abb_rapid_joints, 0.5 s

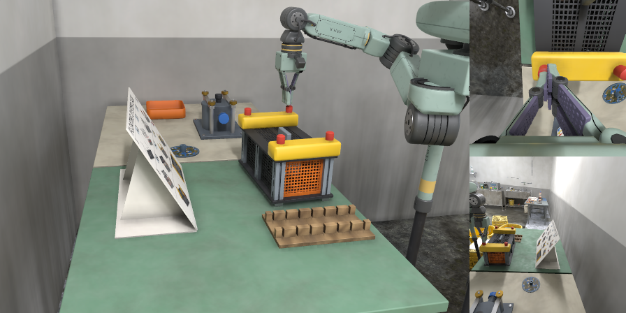R joints 107 110 -70 103 -66 103 -95, 510 -345 222, 0 0 -100, 99 13 0, 0. Torso joints 598. Base. Camera 898 1010 549, -15 -92 -35, -99 15 2
MoveAbsJ [106.7,109.7,-70.2,103.1,-65.8,103.5,-94.9], vmax, fine, tool0;
g_MoveTo 0.0;
Set_torso [598.2];
Set_base [0.0,0.0,0.0];

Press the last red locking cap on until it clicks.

MoveAbsJ [106.7,108.5,-71.4,104.5,-67.0,102.3,-94.5], vmax, fine, tool0;
g_MoveTo 0.5;
Set_base [0.0,0.1,0.0];
